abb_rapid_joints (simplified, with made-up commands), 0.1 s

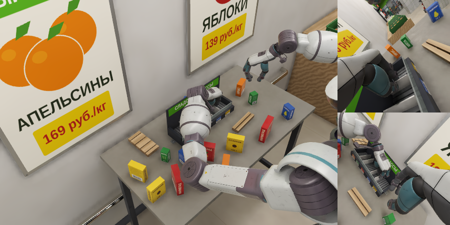R joints 69 74 -52 118 75 -62 14, 619 -330 263, 0 0 -100, 88 47 0, 24, tips 21 36 153, 34 80 155, 9 80 154. L joints 66 12 -58 73 74 -55 -48, 763 -184 73, 20 -19 -96, -6 98 -20, 0, tips 21 -49 153, 34 -65 155, 10 -67 154. Torso joints 539. Base. Camera -105 829 1338, 55 -44 -70, -66 -75 -5
T_ROB_R: MoveAbsJ [68.7,73.8,-51.9,118.1,75.5,-62.0,14.1], v10, fine, tool0;
T_ROB_R: g_MoveTo 24.1;
T_ROB_R: Set_thumb [21.4,35.6,153.2];
T_ROB_R: Set_index [33.7,80.4,154.6];
T_ROB_R: Set_middle [8.9,79.8,154.3];
T_ROB_L: MoveAbsJ [66.4,11.9,-57.7,73.4,73.9,-54.6,-48.0], v10, fine, tool0;
T_ROB_L: g_MoveTo 0.0;
T_ROB_L: Set_thumb [21.5,-48.6,152.7];
T_ROB_L: Set_index [33.6,-64.9,154.9];
T_ROB_L: Set_middle [9.9,-67.0,154.4];
Set_torso [538.6];
Set_base [0.0,0.0,0.0];

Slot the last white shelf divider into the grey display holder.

T_ROB_R: MoveAbsJ [68.6,73.8,-51.9,118.1,75.5,-62.0,14.0], v10, fine, tool0;
T_ROB_R: g_MoveTo 24.5;
T_ROB_R: Set_thumb [21.5,34.9,153.6];
T_ROB_R: Set_index [33.7,80.3,154.6];
T_ROB_R: Set_middle [8.4,79.3,153.9];
T_ROB_L: MoveAbsJ [68.0,10.4,-59.1,71.2,72.9,-56.7,-46.4], v100, fine, tool0;
T_ROB_L: Set_thumb [26.9,-73.7,142.6];
T_ROB_L: Set_index [29.9,-50.9,148.8];
T_ROB_L: Set_middle [7.8,-56.0,148.3];
Set_base [0.1,0.0,0.0];
